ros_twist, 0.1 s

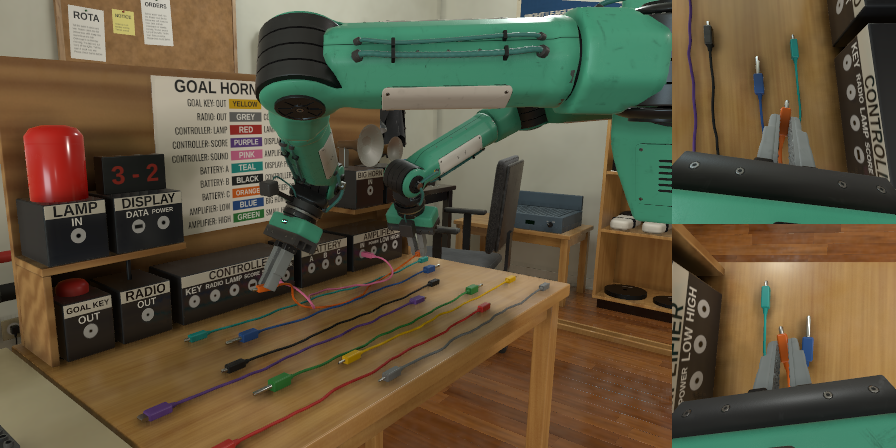R 624 -133 51, 11 -48 -87, -98 -19 -1, 11. L 635 336 78, 14 49 -86, 96 -26 0, 11. Base. Camera -57 955 359, 64 -74 -19, -76 -65 0

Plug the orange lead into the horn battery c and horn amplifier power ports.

right_twist: {linear: {x: 0.004, y: 0.028, z: 0.025}, angular: {x: 0.08, y: -0.03, z: 0.65}}
right_gripper: {position: 0.000}
left_twist: {linear: {x: -0.004, y: -0.150, z: 0.024}, angular: {x: -0.08, y: -0.02, z: -0.70}}
left_gripper: {position: 0.000}
cmd_vel: {linear: {x: 0.000, y: 0.000}, angular: {z: 0.00}}
